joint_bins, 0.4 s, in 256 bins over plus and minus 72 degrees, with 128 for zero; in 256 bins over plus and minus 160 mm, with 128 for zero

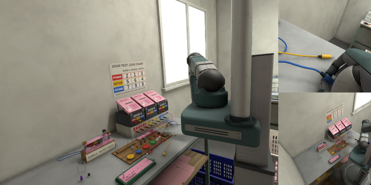R joints 64 66 131 -62 36, 270 -355 -1, 42 -4 -91, -3 -100 3, 0, tips 17 40 105, 19 50 108, 7 45 62. Torso joints 721. Camera -76 733 527, 58 -79 -18, -81 -57 -10

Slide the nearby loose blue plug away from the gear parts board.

128 129 127 128 128 0 128 128 128 128 128 128 128 128 128 128
